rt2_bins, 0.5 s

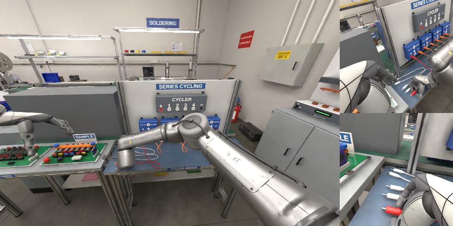R 639 255 763, 5 46 -88, 99 -11 0, 10, tips 17 32 122, 18 69 123, 7 47 80, -11 44 71. L 512 401 1059, -12 -32 -94, -94 34 1, 104, tips 9 10 133, 25 -112 135, 6 -113 135, -11 -113 131. Base. Camera 146 -4 1340, 90 -7 -44, -8 -100 0

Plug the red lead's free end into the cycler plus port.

0 128 128 127 128 128 128 247 129 131 128 129 124 128 128 128 128 128 128 128 128 128 128 128 128 128 0 128 128 128 128 128 128 128 128 128 128 128 128 128 128 128
